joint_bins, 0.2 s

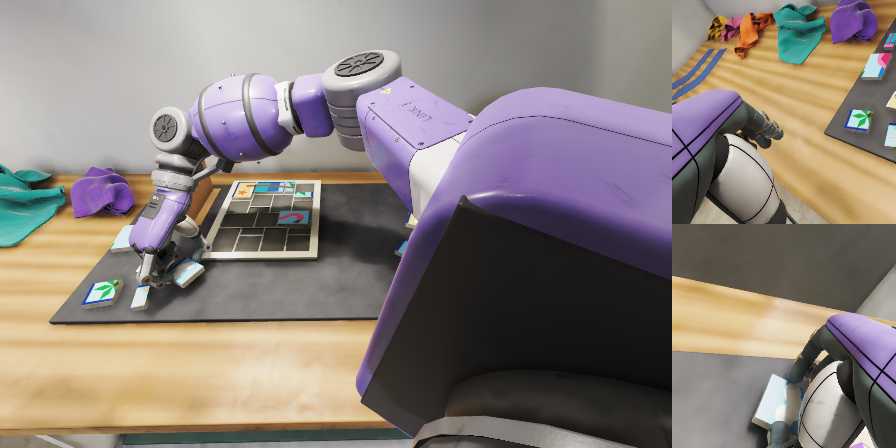R joints -50 130 69 75 139 -72 -77, 529 -222 36, -16 2 -99, -1 100 2, 24, tips 16 20 106, 16 74 107, 6 44 66, -10 41 59. L joints 121 14 -63 113 57 -115 82, 484 -31 206, 0 0 -100, -100 0 0, 96, tips 15 12 123, 21 -106 124, 4 -106 125, -13 -107 122. Torso joints 314. Base. Head -61 40. Camera 158 -74 404, 38 -67 -64, -87 -49 0

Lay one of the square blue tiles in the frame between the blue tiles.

132 105 131 147 120 147 161 23 128 128 128 128 128 128 128 129 127 128 128 128 128 128 128 128 128 128 128 255 128 128 128 128 128 128 128 128 128 128 128 128 129 128 128 128 128 128
